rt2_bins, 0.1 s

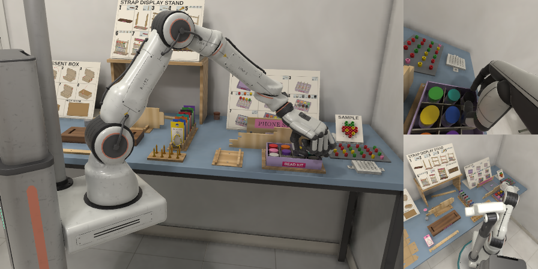R 730 -191 41, 17 -7 -98, 40 -90 14, 17, tips 24 39 155, 25 93 157, 9 62 102, -14 57 90, -31 57 80. Base. Camera -269 -929 543, 54 77 -34, 82 -57 1

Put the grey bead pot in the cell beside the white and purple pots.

0 126 130 138 128 128 129 225 128 128 128 128 128 128 128 128 128 128 128 129 128 128 129 128 128 128
